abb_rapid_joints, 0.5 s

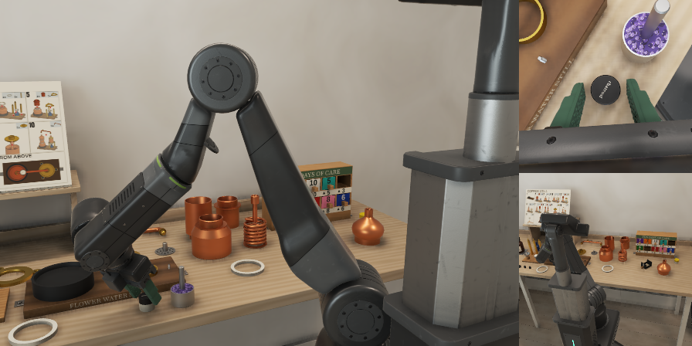R joints -64 36 97 -29 65 135, 382 301 35, 29 -41 -86, -81 -59 0, 48. Torso joints 312. Base. Camera -522 434 506, 89 -39 -23, -40 -92 0
MoveAbsJ [-63.7,36.3,96.9,-29.3,65.2,134.7], vmax, fine, tool0;
g_MoveTo 47.7;
Set_torso [311.7];
Set_base [0.0,0.0,0.0];

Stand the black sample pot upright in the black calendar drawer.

MoveAbsJ [-63.8,36.4,97.0,-29.3,65.0,134.8], vmax, fine, tool0;
g_MoveTo 27.7;
Set_base [-0.1,0.0,0.0];
